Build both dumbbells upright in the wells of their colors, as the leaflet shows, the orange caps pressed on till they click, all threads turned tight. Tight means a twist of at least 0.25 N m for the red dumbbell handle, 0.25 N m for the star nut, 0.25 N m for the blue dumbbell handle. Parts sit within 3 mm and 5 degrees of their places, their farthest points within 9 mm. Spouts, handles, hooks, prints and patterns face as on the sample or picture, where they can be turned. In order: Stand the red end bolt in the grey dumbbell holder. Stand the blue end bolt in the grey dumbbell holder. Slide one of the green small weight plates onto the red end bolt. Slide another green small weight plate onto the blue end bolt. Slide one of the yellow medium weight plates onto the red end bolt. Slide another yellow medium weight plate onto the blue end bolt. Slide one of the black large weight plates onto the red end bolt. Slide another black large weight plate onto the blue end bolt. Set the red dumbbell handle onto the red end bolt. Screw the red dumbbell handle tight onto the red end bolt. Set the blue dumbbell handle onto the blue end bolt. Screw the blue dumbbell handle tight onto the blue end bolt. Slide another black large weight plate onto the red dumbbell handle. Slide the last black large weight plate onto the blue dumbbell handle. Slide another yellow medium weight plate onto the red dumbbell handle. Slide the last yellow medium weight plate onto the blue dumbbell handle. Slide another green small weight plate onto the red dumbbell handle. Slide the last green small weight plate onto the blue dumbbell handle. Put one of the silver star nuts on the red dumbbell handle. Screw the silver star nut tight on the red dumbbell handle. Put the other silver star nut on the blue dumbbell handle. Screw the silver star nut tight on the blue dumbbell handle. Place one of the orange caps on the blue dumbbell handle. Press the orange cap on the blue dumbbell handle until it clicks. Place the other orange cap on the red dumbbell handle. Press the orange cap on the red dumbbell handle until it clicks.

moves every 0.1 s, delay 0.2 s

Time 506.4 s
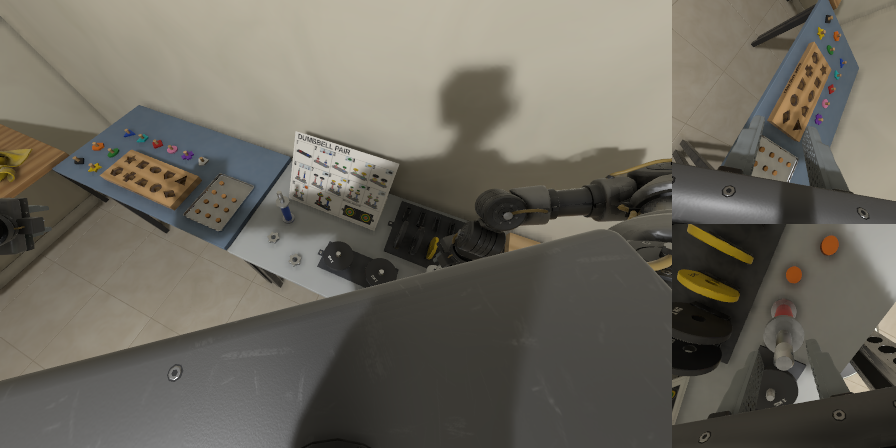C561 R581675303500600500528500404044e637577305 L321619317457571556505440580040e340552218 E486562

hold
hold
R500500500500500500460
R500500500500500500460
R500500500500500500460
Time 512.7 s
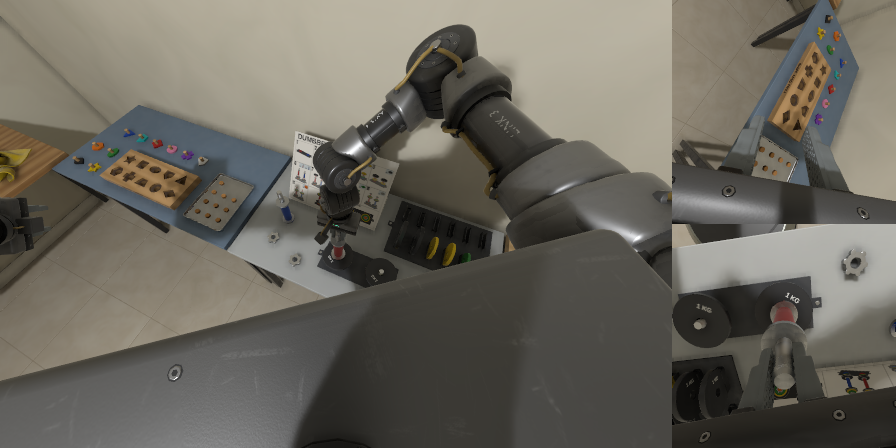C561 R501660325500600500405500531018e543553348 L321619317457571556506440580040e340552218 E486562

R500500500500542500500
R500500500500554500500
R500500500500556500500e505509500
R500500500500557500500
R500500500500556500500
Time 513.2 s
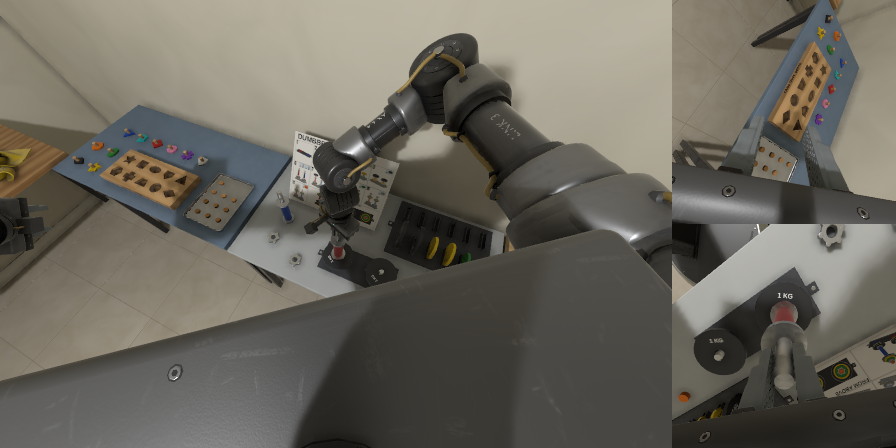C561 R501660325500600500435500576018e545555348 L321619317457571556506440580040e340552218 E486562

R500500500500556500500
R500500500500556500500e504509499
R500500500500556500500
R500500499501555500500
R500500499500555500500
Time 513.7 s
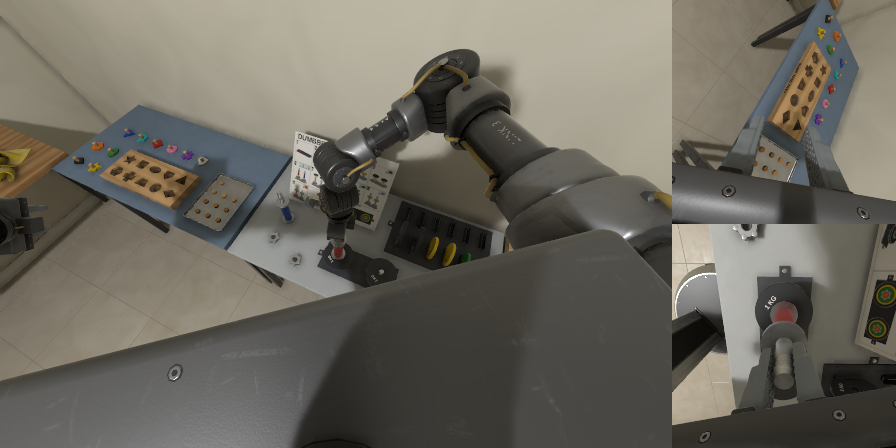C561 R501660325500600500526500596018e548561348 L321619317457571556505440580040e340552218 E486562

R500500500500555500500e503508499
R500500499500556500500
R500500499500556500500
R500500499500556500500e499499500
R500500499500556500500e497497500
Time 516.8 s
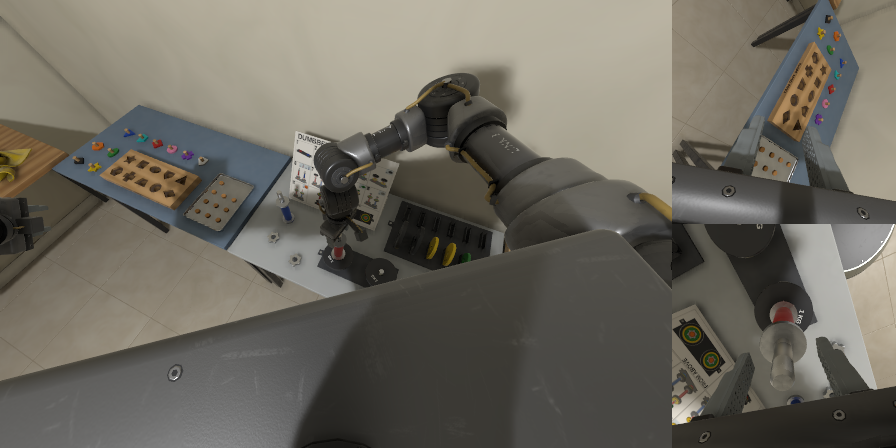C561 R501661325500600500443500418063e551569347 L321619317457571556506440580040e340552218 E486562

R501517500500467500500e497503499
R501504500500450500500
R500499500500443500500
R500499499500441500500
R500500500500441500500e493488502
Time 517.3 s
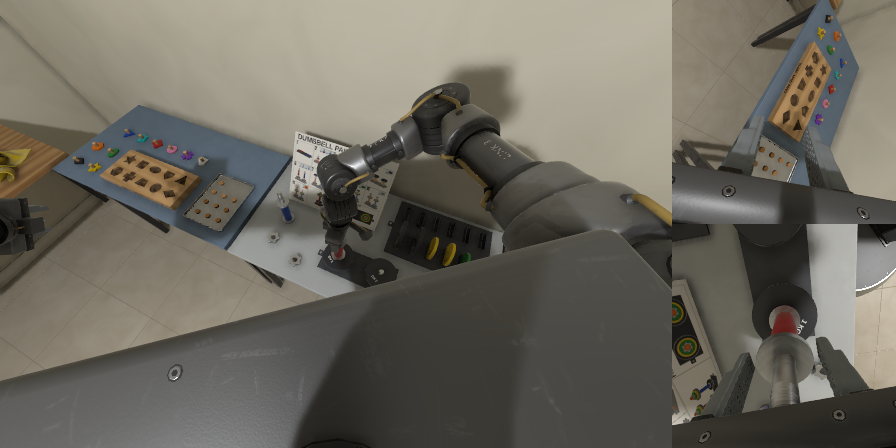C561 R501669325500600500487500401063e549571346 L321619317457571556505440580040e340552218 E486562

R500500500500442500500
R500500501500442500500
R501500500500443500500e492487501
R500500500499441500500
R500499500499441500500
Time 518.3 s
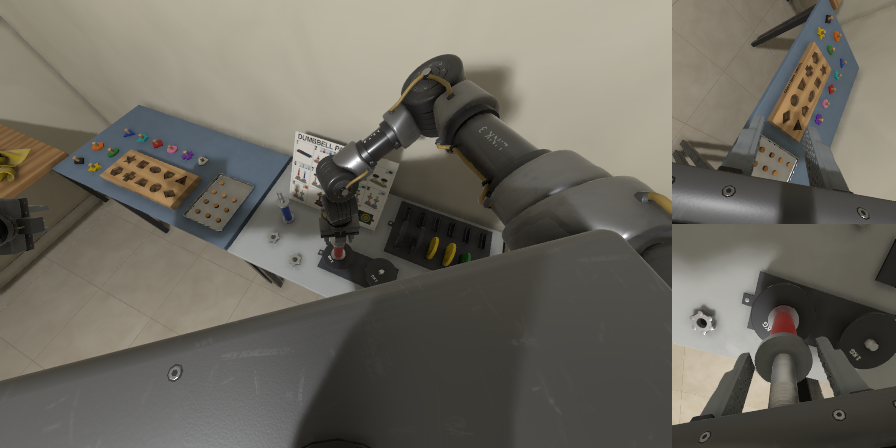C561 R501669325500600500595500531063e543561347 L321619317457571556505440580040e341552218 E486562

R500500500500442500500e502503500
R500500500500442500500
R501500500499442500500e502501500
R500500500499442500500e502502500
R500500500500442500500
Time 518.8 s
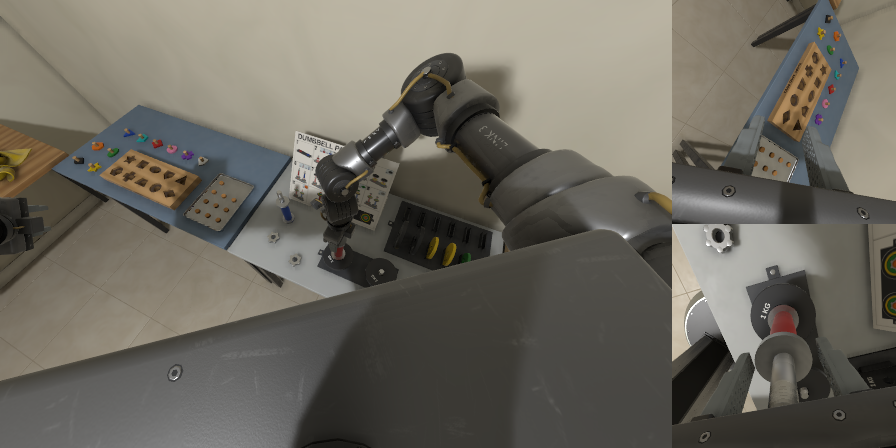C561 R501669325500600500534500594063e544562347 L321619317457571556505440580040e340552218 E486562

R500500500500441500500e500501500
R500499500500442500500
R501500499500443500500e501501500
R500500500500441500500e501501500
R501500500499442500500
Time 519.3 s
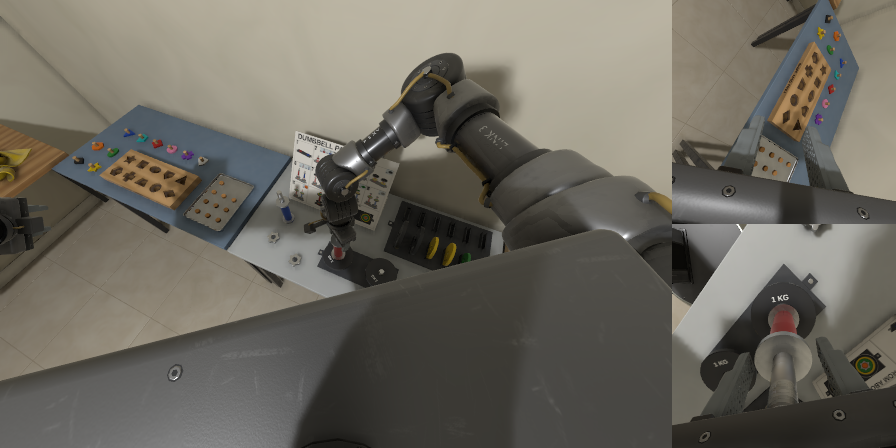C561 R501669325500600500431500573063e543561347 L321619317457571556505440580040e340552218 E486562

R500500500500454500500
R500500500500475500500
hold
hold
R501500500500501500460
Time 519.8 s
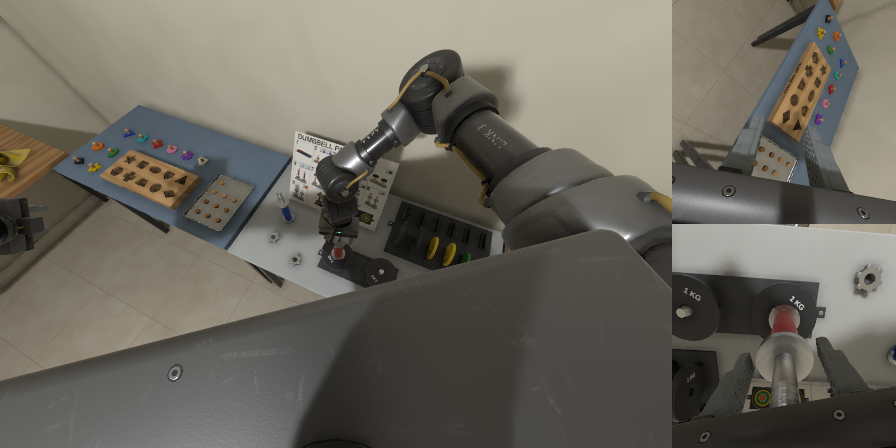C561 R501669325500600500400500509063e542560347 L321619317457571556505440580040e340552218 E486562

R501500500500501500460
R501500500500500500460
R500500500500500500460
R500500500500500500490
R501500500500500500490
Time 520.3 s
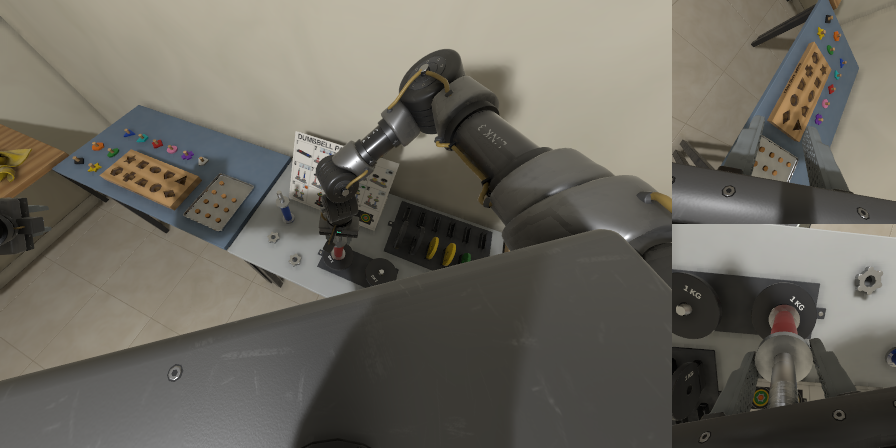C561 R501669325500600500400500509051e542560347 L321619317457571556505440580040e340552218 E486562

R501500500500512500490
R501500500500533500500
R500500500500551500500
R500500500500557500500
R500500500500558500500
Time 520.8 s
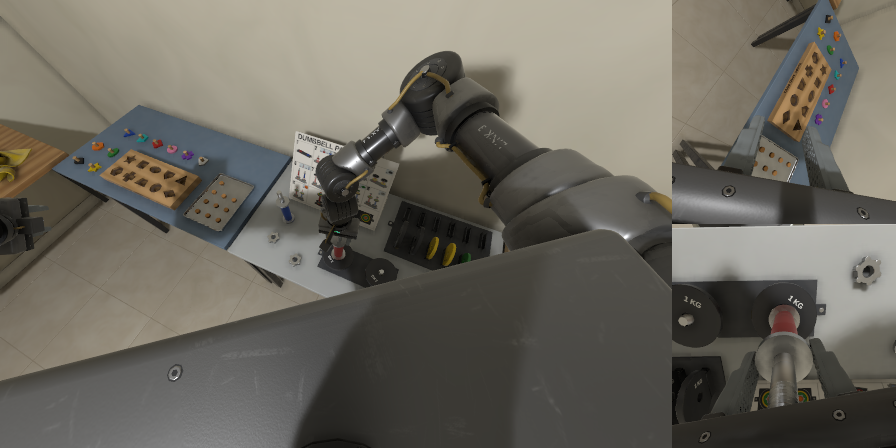C561 R501669325500600500407500537051e545563347 L321619317457571556505440580040e341552218 E486562

R501500500501558500500
R500500500501558500500
R500500500501558500500e506509499
R500500500501559500500
R500500500501558500500
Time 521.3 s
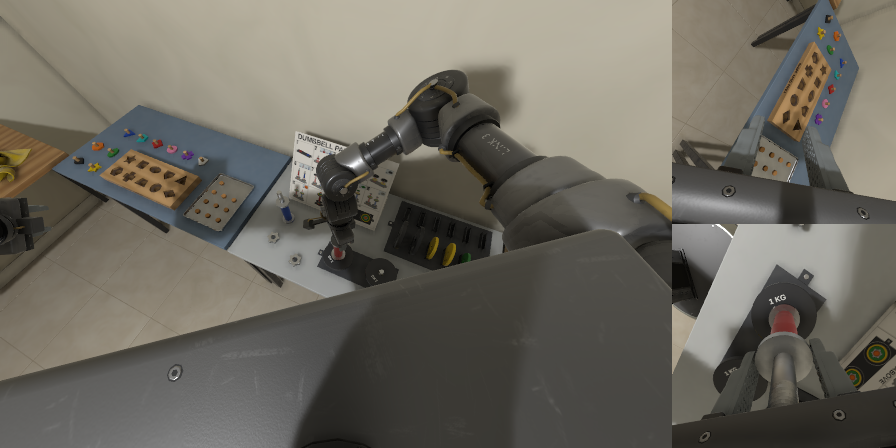C561 R501669325501600500481501598051e549569347 L321619317457571556505440580040e341552218 E486562

R500500500501558500500
R500500500501558500500
R500500501501559500500
R501500501501558500500e501504499
R501500500501558500500e498496501
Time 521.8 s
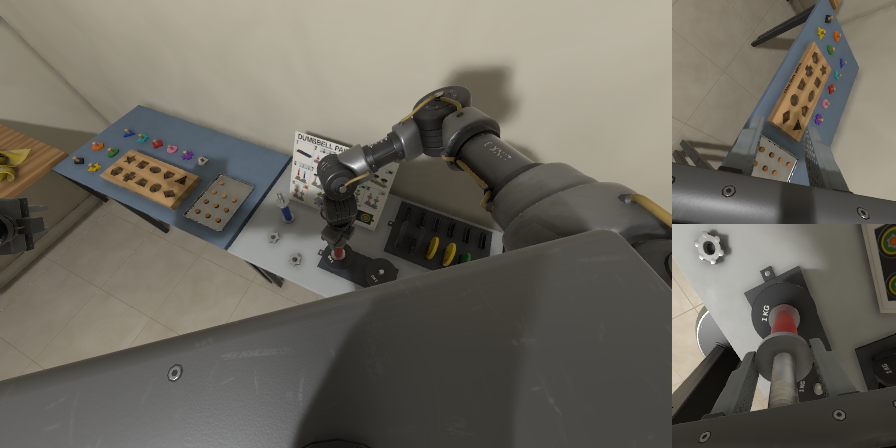C561 R501670325500600499566501575051e551574346 L321619317457571556505440580040e340552218 E486562

R500500500501558499500
R500500501501557499500e498502499
R501500500501558499500e498500500
R501500500500558499500
R501500500500558499500e496496501
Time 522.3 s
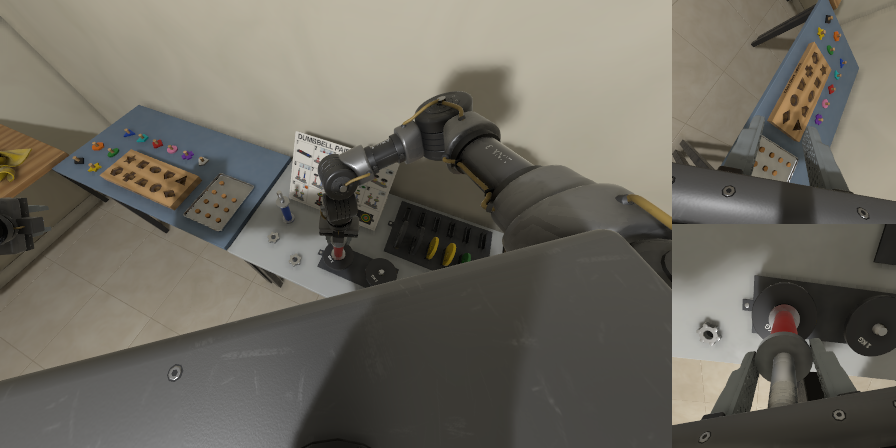C561 R501670325500600500599500484051e553576345 L321619317457571556505440580040e341552218 E486562

R501501500500558499500e496496501
R501501500500558499500
R501501500500559499500e499501500
R501501500500558500500e498499500
R501501500500558500500
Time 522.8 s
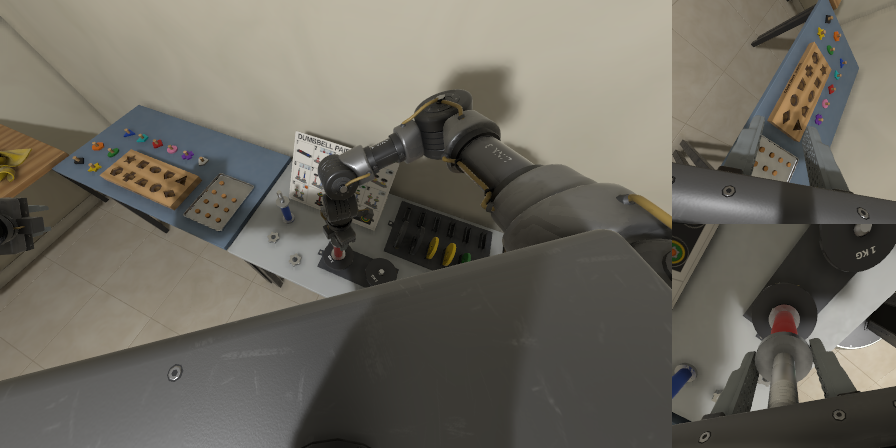C561 R501670325500600500530500405051e552575346 L321619317457571556505440580040e341552218 E486562

R501501500500558500500e498501499
R501501500500546500500e498496501
R501500500500525500500
hold
hold
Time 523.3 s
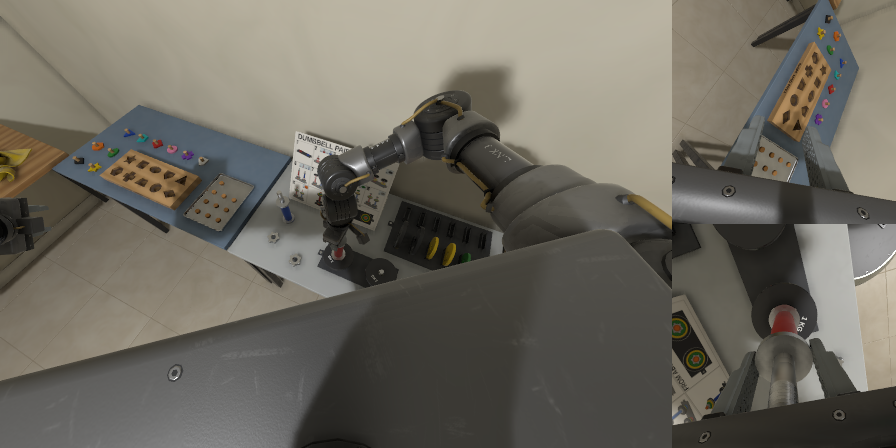C561 R501670325500600500448500415051e552575346 L321619317457571556505440580040e341552218 E486562

hold
hold
R501500500500500500513
hold
hold
R500500500
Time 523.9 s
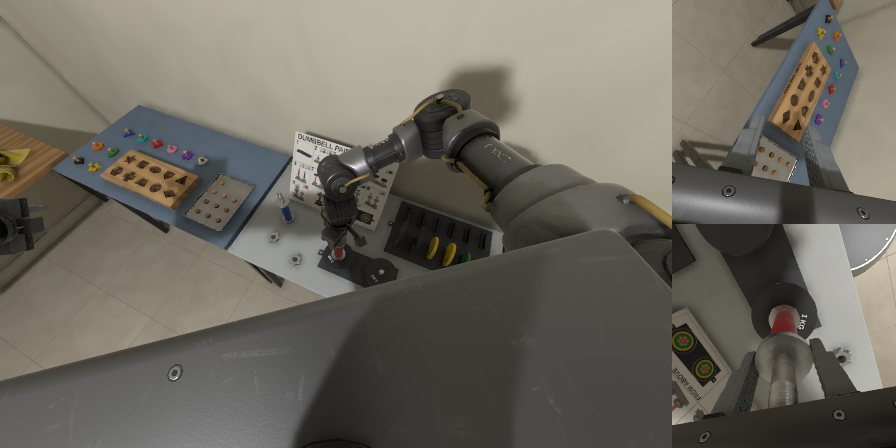C561 R501670325500600500442500418051e552575346 L321619317457571556505440580040e341552218 E486562

R500500500500496500500
R499500500500477500500
R500500500500457500500
R500500500500445500500e493489502
R500500499500443500500
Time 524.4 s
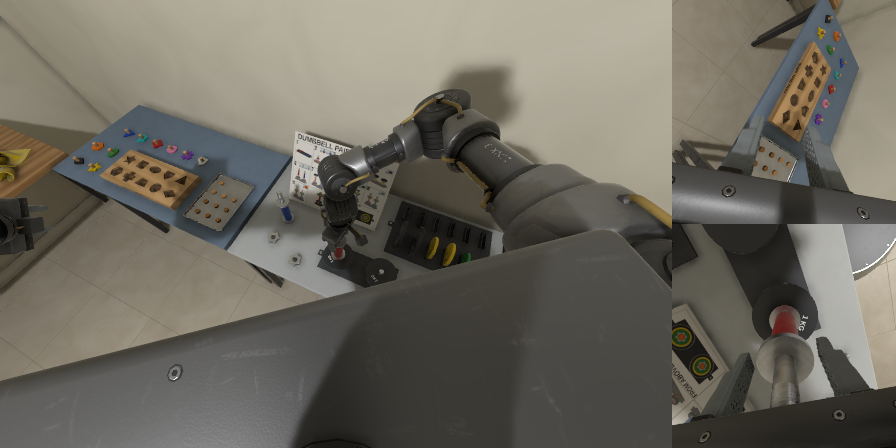C561 R501670325500600500460500409064e551573346 L321619317457571556505440580040e340552218 E486562

R500499500500442500500
R500500500500442500500e492487502
R500500500500442500500
R500500500500442500500
R500499500500442500500
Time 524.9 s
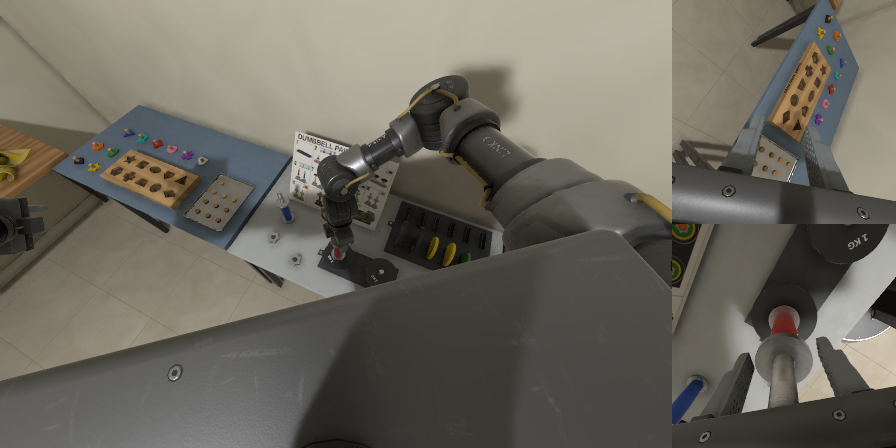C561 R501670325500600500546500411064e548569347 L321619317457571556505440580040e340552218 E486562

R500500500500441499500e490487501
R501500500500441499500
R500500500500441500500e496495500
R500499500499442500500
R500500500499442500500e502502500
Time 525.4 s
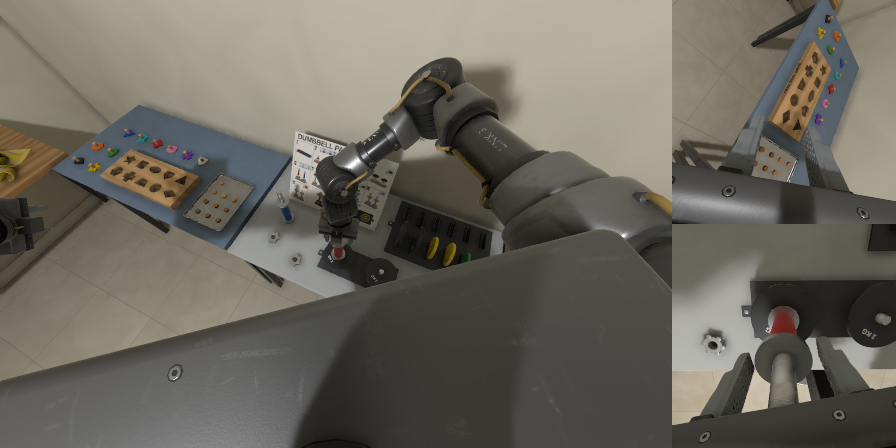C561 R501670325501600500600499501064e544562347 L321619317457571556505440580040e340552218 E486562

R500500501500442500500
R501500500500442500500e499499500
R500499500500441500500e501501500
R500500499500441500500
R500500500500441500500e501501500
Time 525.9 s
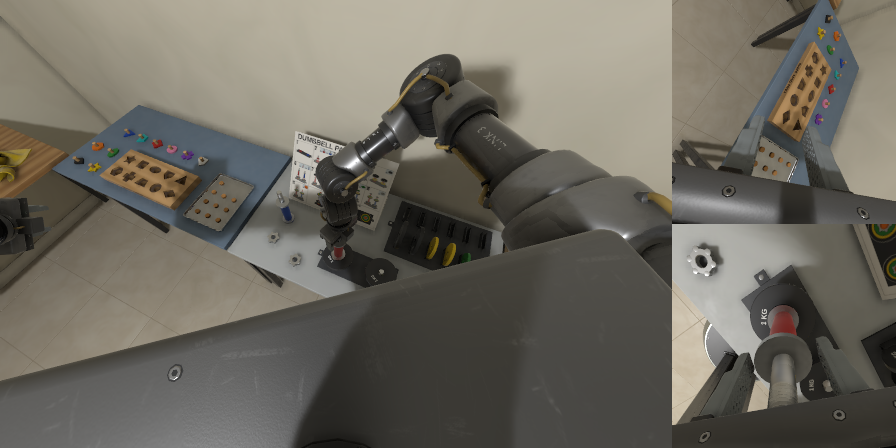C561 R501670325500600500561500579064e543562347 L321619317457571556506440580040e340552218 E486562

R500500500500442500500e500500500
R501500500499442500500
R501500500499442500500e502502500
R500500500500442500500
R500500499500442500500e503504500
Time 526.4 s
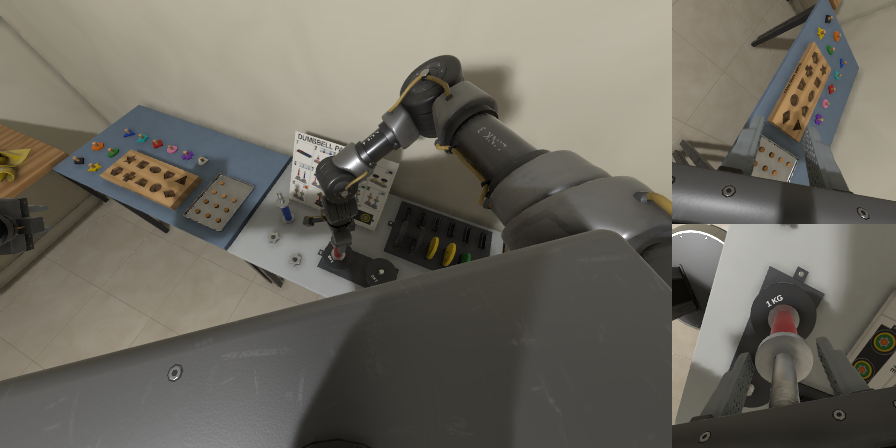C561 R501670325500600500465500594064e543562347 L321619317457571556505440580040e340552218 E486562

R500499500500442500500
R501500500500446500500
R500500501500464500500
R500500500
hold
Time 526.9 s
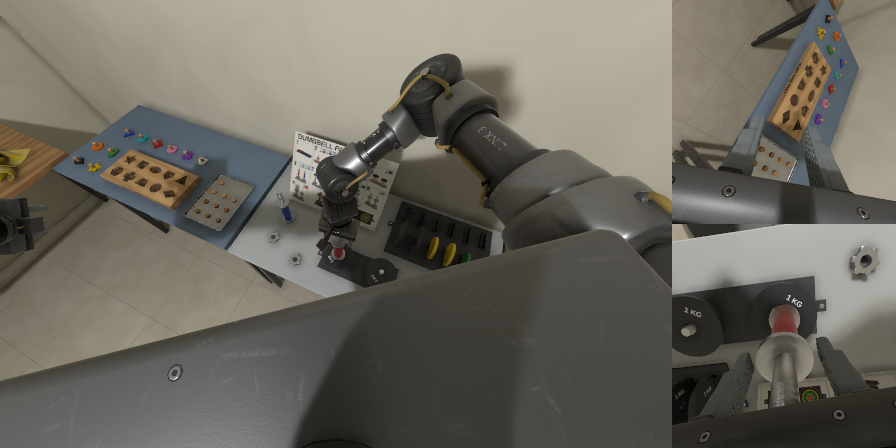C561 R501670325500600500401500515064e542561347 L321619317457571556505440580040e340552218 E486562

R501500500500500500460
R501500500500500500460
R500500500500500500460
hold
R500500500500500500460
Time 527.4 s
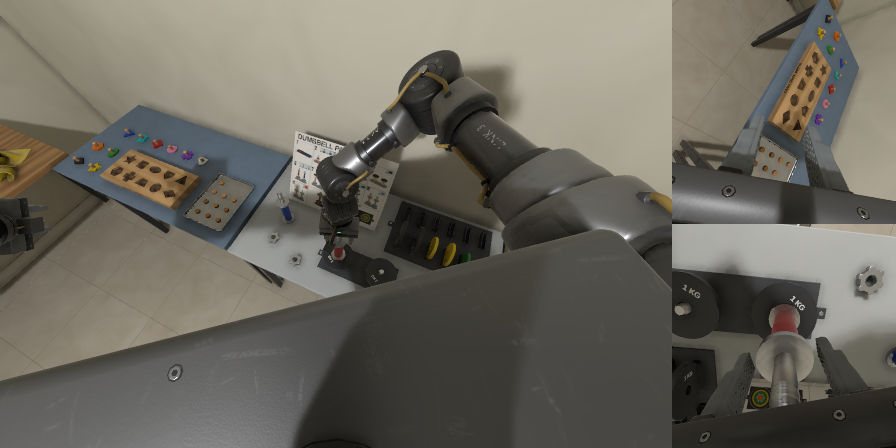C561 R501670325500600500400500509056e542561347 L321619317457571556505440580040e340552218 E486562

R501500499500500500490
R501500499500504500490
R501500500500522500490
R501500500500543500500
R500500500500555500500
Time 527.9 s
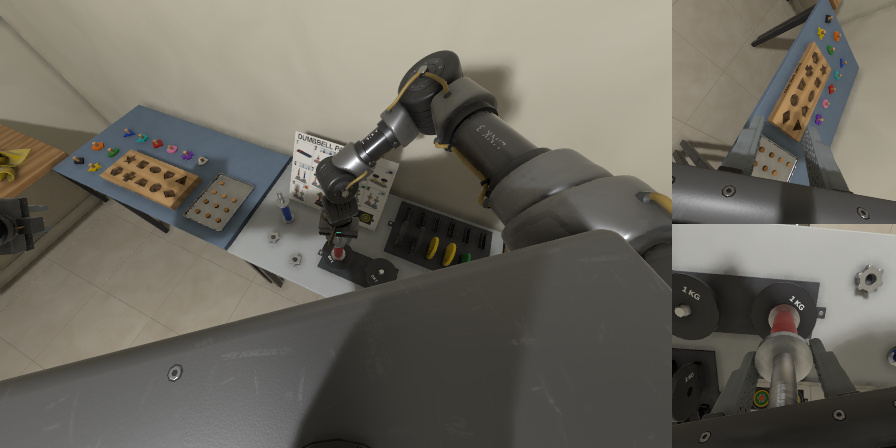C561 R501670325500600500402500520051e543561347 L321619317457571556505440580040e341552218 E486562

R500500500500558500500
R500500500500558501500
R500500500500558501500
R500500500500558500500
R500500500501558500500
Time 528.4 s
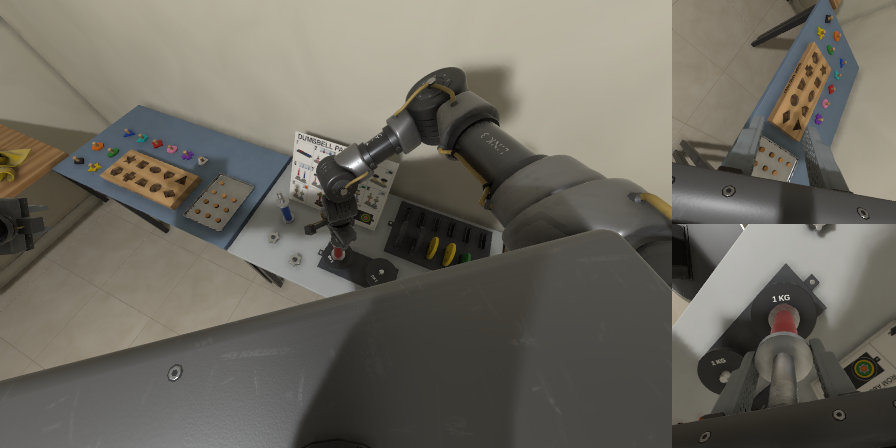C561 R501670325500600500462500592051e548568347 L321619317457571556506440580040e340552218 E486562

R500500500501558501500
R500500500501558500500e506508499
R500500500501558500500
R500500500501558500500
R500500501501558500500
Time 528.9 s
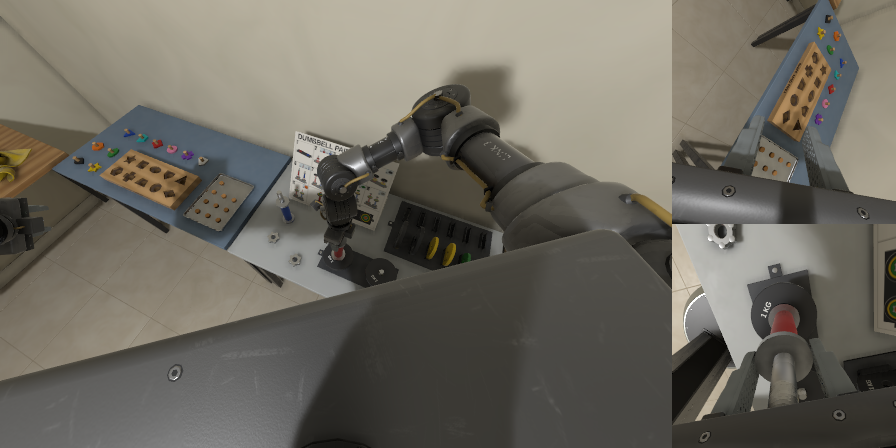C561 R501670325500600499558500581051e551574346 L321619317457571556505440580040e340552218 E486562

R500500501501558500500e500501500
R500500501501558500500
R500500501501558499500e498499500
R501500501501559499500e496497500
R501500501501558499500
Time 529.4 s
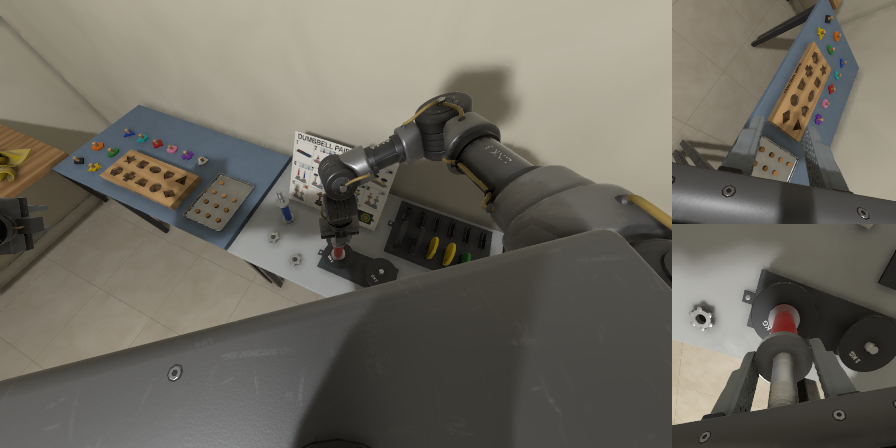C561 R501670325500600499600500494051e553576345 L321619317457571556505440580040e340552218 E486562

R501500500501557499500e498503499
R501501500500557499500e497497501
R501501500500558499500
R501501500500559499500e497499500
R501501500500559500500e498499500
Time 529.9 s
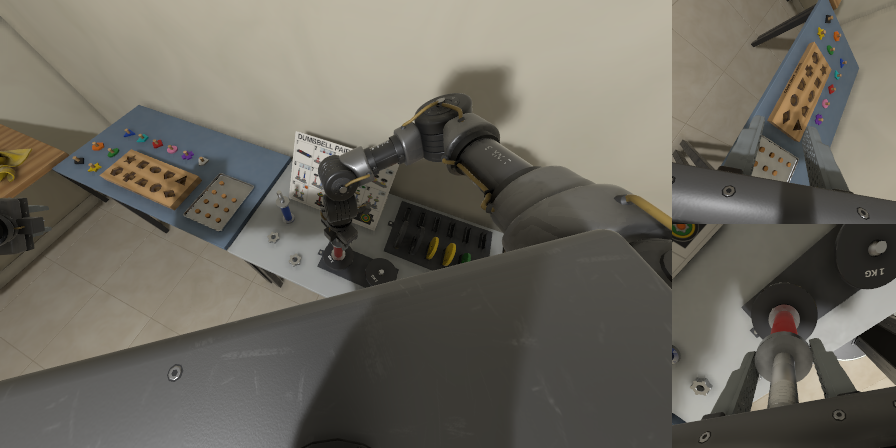C561 R501670325500600500558500418051e552576345 L321619317457571556505440580040e340552218 E486562

R501501500500558500500
R501501500500558500500e500501500
R501501500500554500500e499497501
R501501500500536500500
hold
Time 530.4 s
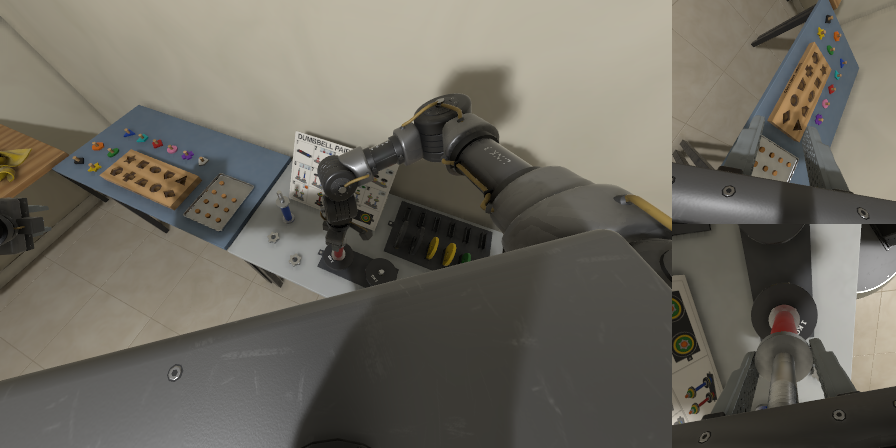C561 R501670325500600500454500411051e552576345 L321619317457571556505440580040e341552218 E486562

hold
R501500500500500500500
hold
hold
R501500500500500500513
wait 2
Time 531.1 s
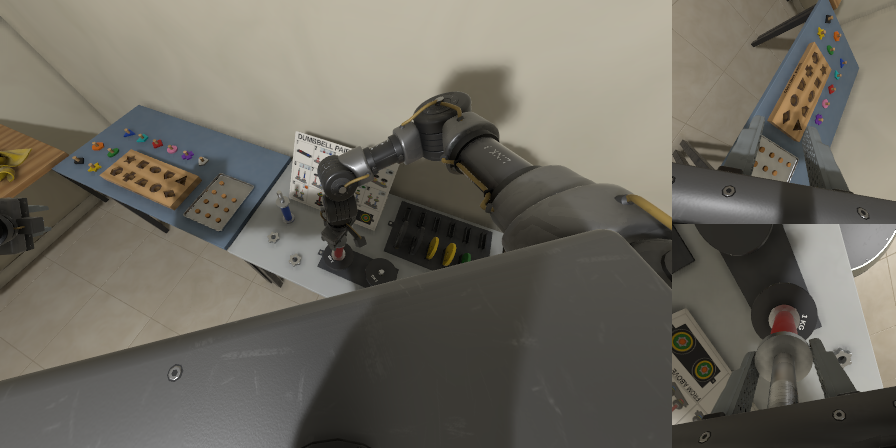C561 R501670325500600500442500418051e552576345 L321619317457571556505440580040e341552218 E486562

hold
R500500499500488500500
R500500499500466500500
R500500500500449500500
R500500500500443500500e493487503
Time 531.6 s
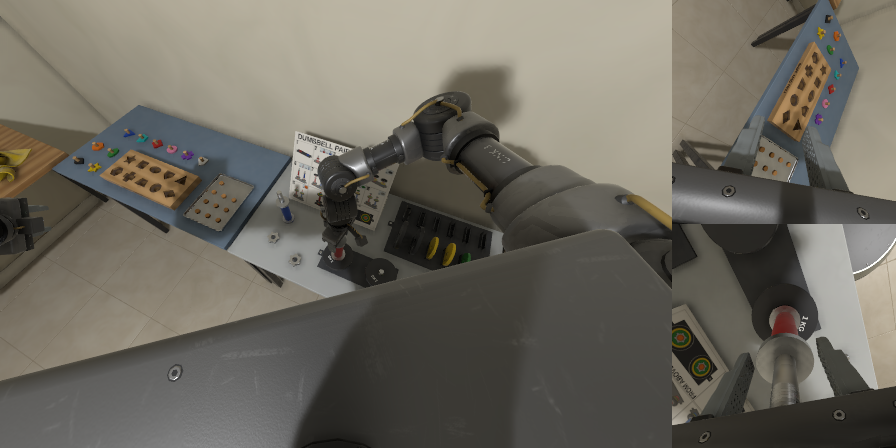C561 R501671325500600500459500409064e551575345 L321619317457571556505440580040e340552218 E486562

R500500500500442500500
R500500500500442500500
R500500500499442500500
R500499500500442500500e491488501
R500499500500442500500
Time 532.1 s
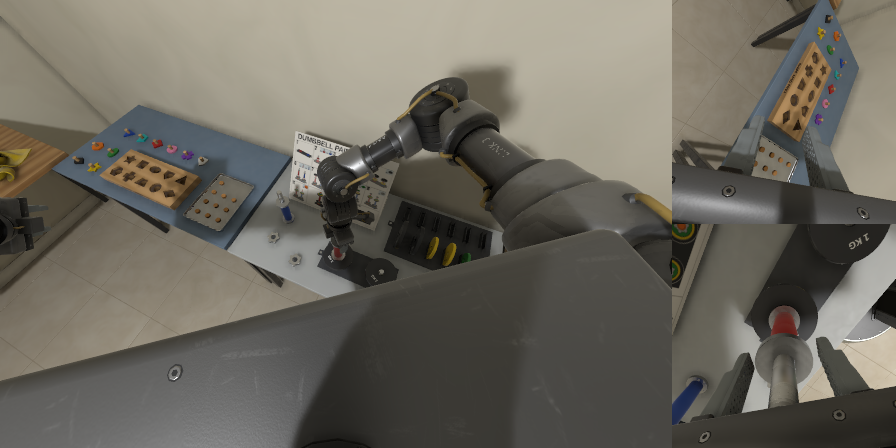C561 R501671325500600500546500411064e549570346 L321619317457571556505440580040e340552218 E486562

R500500500500442500500e490486501
R500500500500442500500
R501500500500441500500
R501500500500442500500e498498500
R500500500500442500500
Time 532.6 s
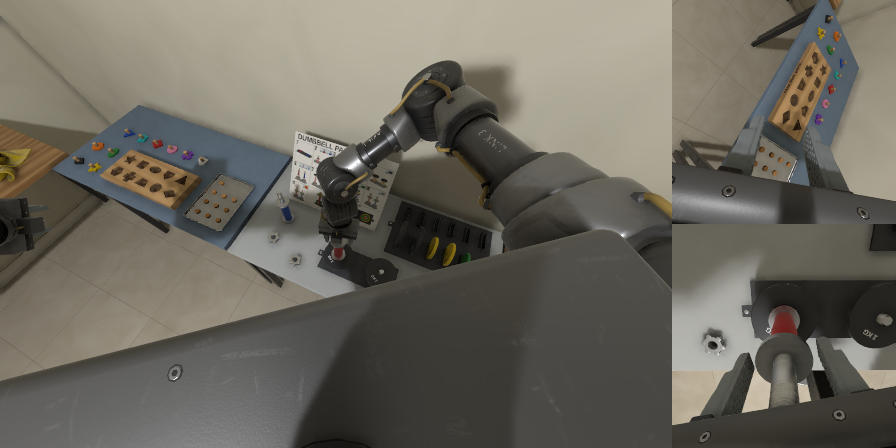C561 R501671325500600500600500492064e545564347 L321619317457571556505440580040e341552218 E486562

R500500500500442500500e501501500
R500499500500442500500
R501500500500443500500e501501500
R500500500500442500500e501502500
R500500500500442500500
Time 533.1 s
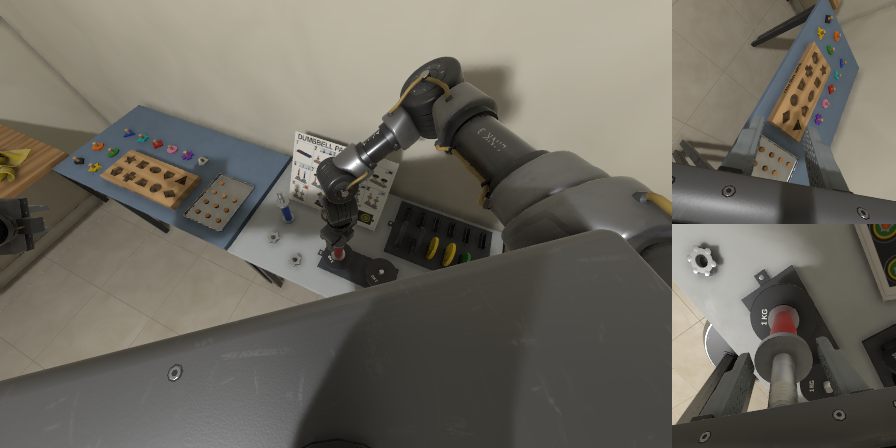C561 R501671325500600500560500580064e544563347 L321619317457571556505440580040e340552218 E486562

R500500500500441500500e501501500
R501500500500441500500
R501500500500442500500e503503500
R500499500500442500500e500500500
R500500500500442499500e500501500
